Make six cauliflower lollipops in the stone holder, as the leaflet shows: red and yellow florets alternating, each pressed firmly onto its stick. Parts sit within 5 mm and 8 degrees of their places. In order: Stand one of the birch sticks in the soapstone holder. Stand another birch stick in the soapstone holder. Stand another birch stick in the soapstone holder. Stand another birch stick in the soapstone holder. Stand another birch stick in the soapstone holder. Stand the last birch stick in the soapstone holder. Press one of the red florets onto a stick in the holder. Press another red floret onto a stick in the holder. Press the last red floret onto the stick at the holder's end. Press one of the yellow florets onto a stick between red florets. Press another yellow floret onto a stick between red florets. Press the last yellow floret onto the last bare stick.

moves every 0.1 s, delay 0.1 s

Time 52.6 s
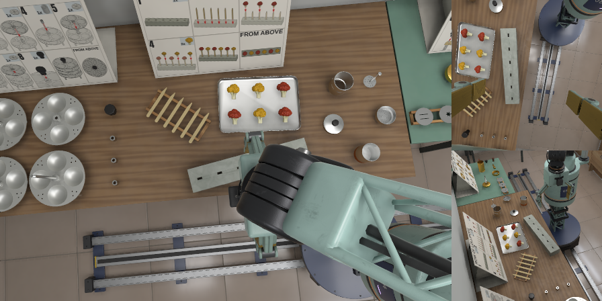C582 R517668254500600500510500401176e592500217

hold
R497501503
R493502507500501500500
R487504514500506500500
R481505521499511501460
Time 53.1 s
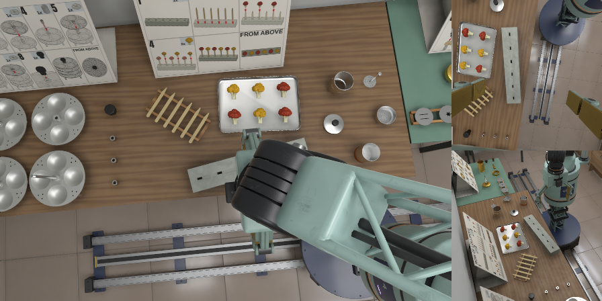C582 R515669256500600500508500400176e591501218

R477506525498514501460
R477506525498517501460
R479505522498518501460
R480505522498518502460
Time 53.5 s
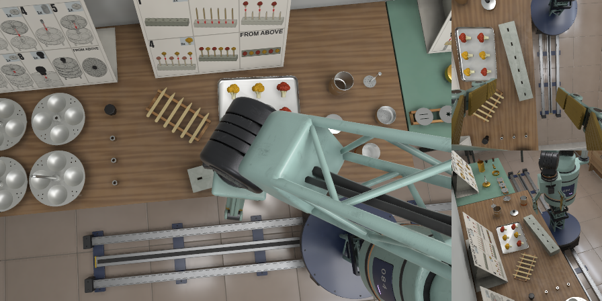C582 R506671266500600496485496401132e583506226

R480506522498518502460
R480506522498518501460
R479506522498518501460
R479506523498518501460
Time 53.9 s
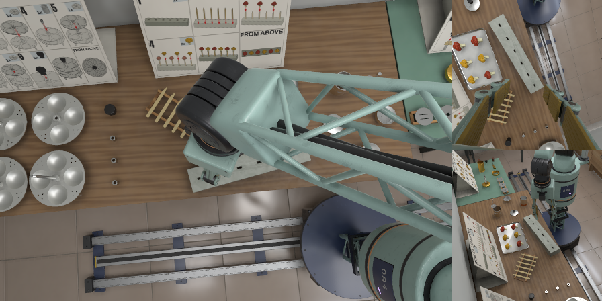C582 R497673276498600493459492409074e576511234

R479506522498518502460
R479508522497518502467
R479508523497518501500
R479508523497518501500
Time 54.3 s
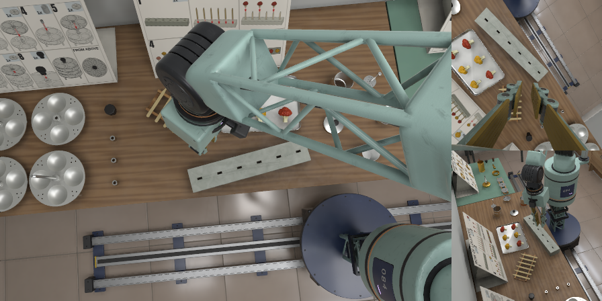C582 R488676285495599489436488424020e569517242

R479509522497518501500
R479510523497518502500
R478511523497518502500
R479510522497518501500
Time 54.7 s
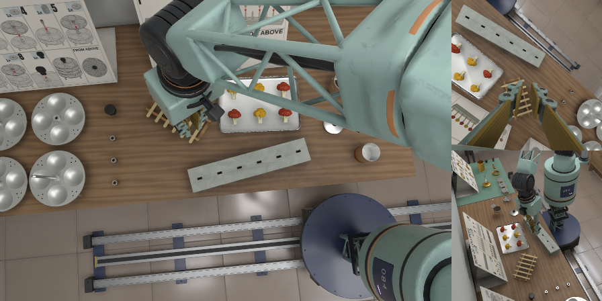C582 R479680295492599485418485445019e563525251

R479511523496518501500
R479513523496517501500
R479514523496517501500
R479515521495518501500
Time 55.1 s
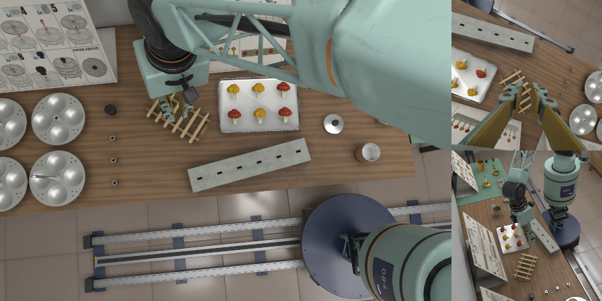C582 R469685305489598481406483470019e556534260

R479516522495518501500
R480517522495518500500
R480518520495518500500
R481520520495517500500
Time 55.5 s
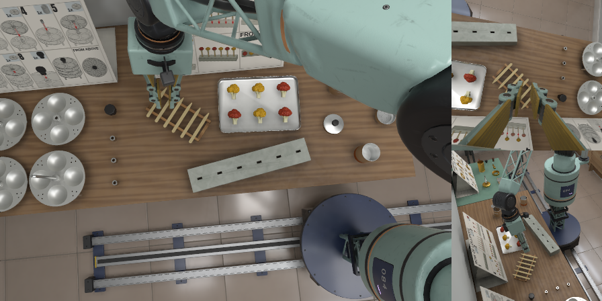C582 R461692315485596477401484498019e550546270

R482523519494517500500
R483525518494517500500
R485527516493517500500
R486528514493517499500
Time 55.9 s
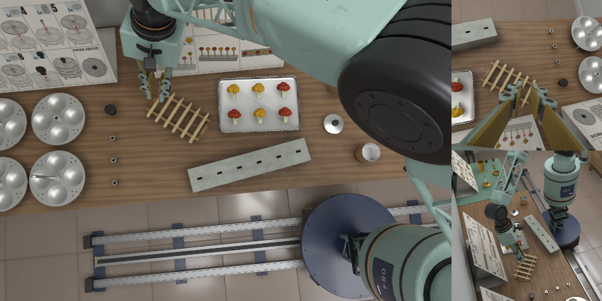C582 R453702323481594472404488524019e545559279

R488530512493516498500
R491531509493515498500
R494530507494513498500
R496530504496509499500
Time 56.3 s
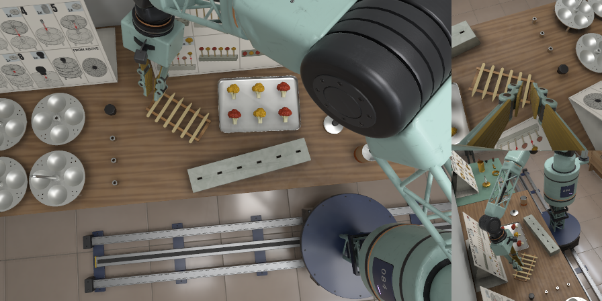C582 R448715327479592466411497546019e540573287

R497523501498505500500
R499516501499502500500
R500507501
R500503500
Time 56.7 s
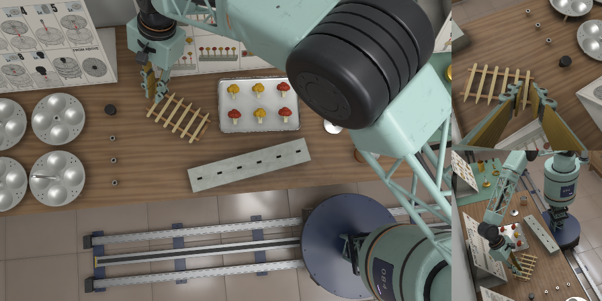C582 R447724328478591463415501552019e538582291

hold
hold
R500501500
R500506500
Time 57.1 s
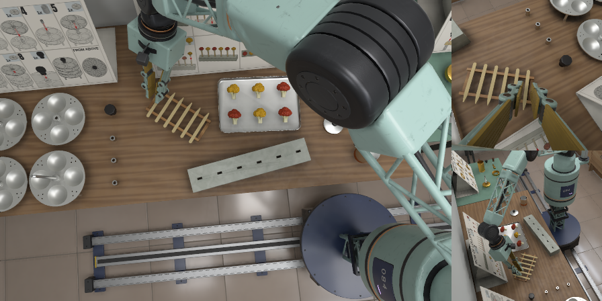C582 R447724328478591464415500552019e538582292

R500512500
R499519500
R499522500
R500519500
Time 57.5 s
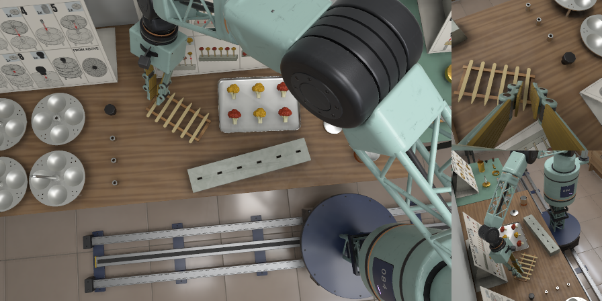C582 R447730328478591464415500552019e537585292

R500512500
R500504501
hold
hold
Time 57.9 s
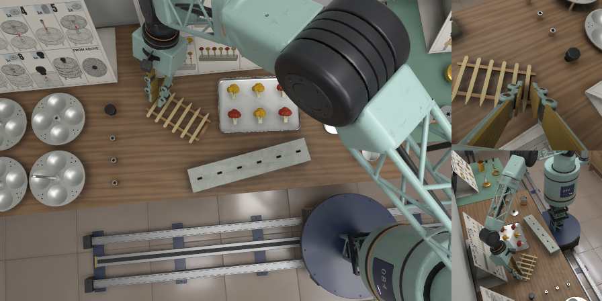C582 R447735329478591464415500552019e536589294

R500500500500500500488
hold
hold
hold
hold
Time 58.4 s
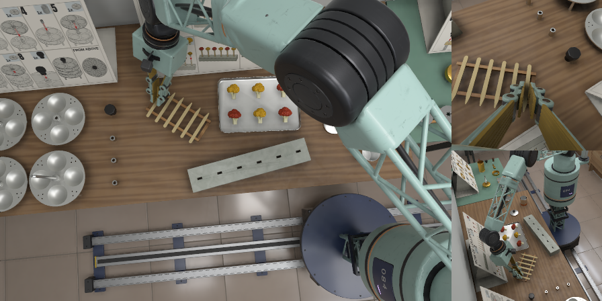C582 R447735329478591464415500552009e536589294

hold
R500500500500500500497
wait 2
R500493500
R501484499501501501500
R503471494505501504500
R506464488508502507500
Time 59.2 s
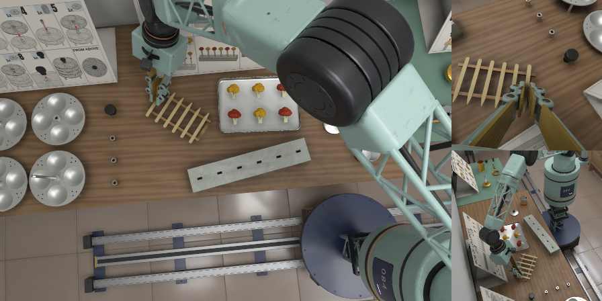C582 R447732328477591464415499553009e537586293

R508465481511502508500
R510472479513503507500
R512477475515502506500
R515479473517501505500
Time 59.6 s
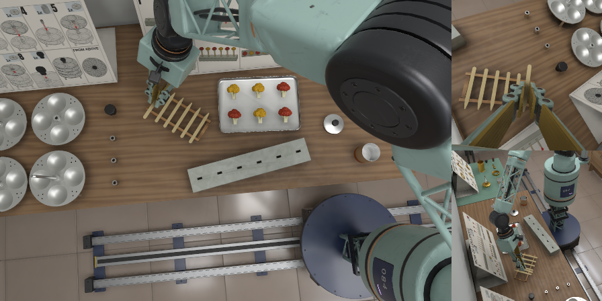C582 R450718321465591479418481554009e545561281

R515482471519500502500
R515485470519500500500
R514488470519499499500
R513491470519498498500
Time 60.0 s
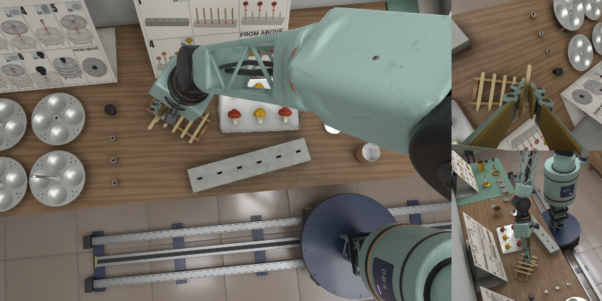C582 R457710310458591505421461547009e550540262

R512494470519497496500
R515498471519497495500
R518502472519496495500
R517502474518496494500
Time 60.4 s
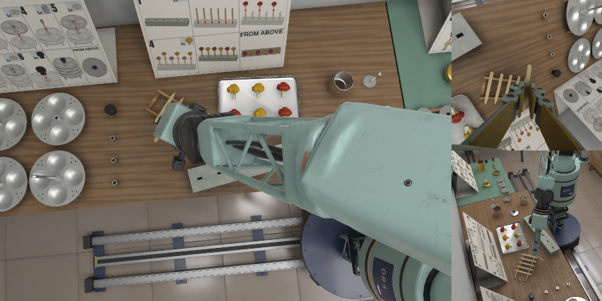C582 R462705298460587529418452532009e550531243

R513500475518497493500
R512501476518497492500
R511502477518496491500
R510501477518496491500
